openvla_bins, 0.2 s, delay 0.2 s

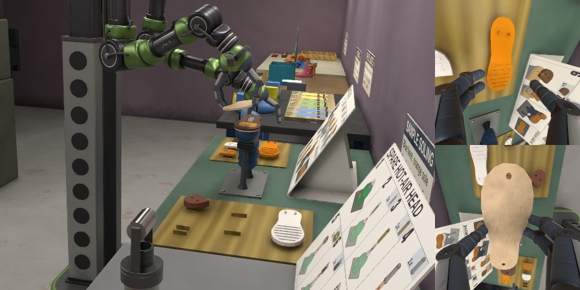R 59 -115 1410, 10 98 16, -99 8 13, 61, tips 0 -41 145, 12 41 146, -12 33 146. L 179 -77 1907, 34 94 8, 92 -31 -24, 76, tips 0 47 146, 12 -46 147, -12 -46 147. Base. Camera 1305, 5 -96 -27

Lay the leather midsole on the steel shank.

130 133 159 133 119 136 93 128 128 128 128 128 128 128 128 128 128 128 128 128 128 128 155 128 128 128 128 128 128 128 128 128 128 128 128
